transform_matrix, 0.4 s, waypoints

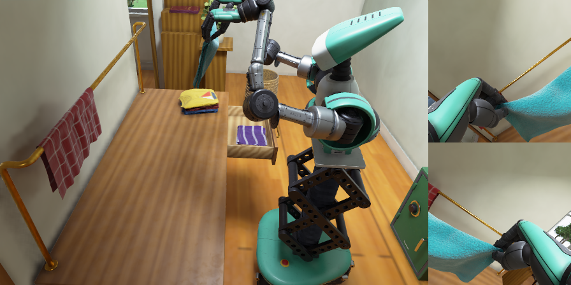R 540 -165 1400, 48 4 -88, 87 7 48, 0, tips 16 39 124, 22 54 127, 4 52 126, -12 51 120, -28 49 109. L 520 71 1401, 47 5 -88, -88 -7 -47, 0, tips 20 -40 124, 24 -56 127, 4 -49 125, -12 -46 119, -28 -49 110. Base. Camera 324 1132 1737, 12 -80 -59, -99 -17 2
right matrix: -0.082 0.874 0.478 0.540 0.997 0.072 0.038 -0.165 -0.001 0.480 -0.877 1.400; gripper: 0.000; thumb: 0.016 0.039 0.124; index: 0.022 0.054 0.127; middle: 0.004 0.052 0.126; ring: -0.012 0.051 0.120; little: -0.028 0.049 0.109
left matrix: 0.083 -0.879 0.469 0.520 -0.997 -0.070 0.045 0.071 -0.007 -0.472 -0.882 1.401; gripper: 0.000; thumb: 0.020 -0.040 0.124; index: 0.024 -0.056 0.127; middle: 0.004 -0.049 0.125; ring: -0.012 -0.046 0.119; little: -0.028 -0.049 0.110
base: 0.000 0.000 0.000

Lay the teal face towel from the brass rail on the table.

right matrix: -0.082 0.880 0.468 0.546 0.997 0.072 0.038 -0.165 -0.001 0.470 -0.883 1.291; thumb: 0.019 0.068 0.111; index: 0.019 0.033 0.118; middle: 0.005 0.042 0.121
left matrix: 0.083 -0.887 0.454 0.526 -0.996 -0.071 0.044 0.071 -0.006 -0.456 -0.890 1.292; thumb: 0.019 -0.068 0.111; index: 0.020 -0.035 0.118; middle: 0.005 -0.043 0.121
